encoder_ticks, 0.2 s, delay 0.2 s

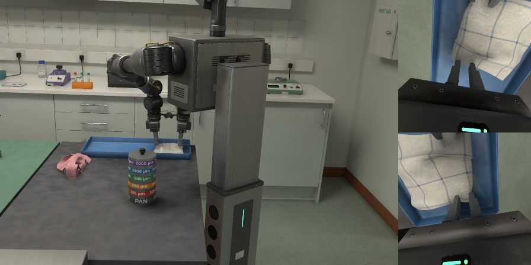R joints 80 11 -122 106 -55 -21 125, 409 -90 38, 5 7 -100, 82 -57 0, 20. L joints 80 -1 -118 78 -57 -1 46, 478 8 38, -5 -7 -100, -83 56 0, 20. Torso joints 896. Base. Camera -1247 1080 743, 75 -59 -30, -60 -80 5
2962,2176,659,3253,1422,1812,3476,20,2953,2036,707,2937,1395,2034,2573,20,896,0,0,2048

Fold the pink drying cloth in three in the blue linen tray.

3072,2194,704,3376,1356,1870,3582,20,3047,2102,767,3069,1326,2062,2626,20,896,0,0,2048
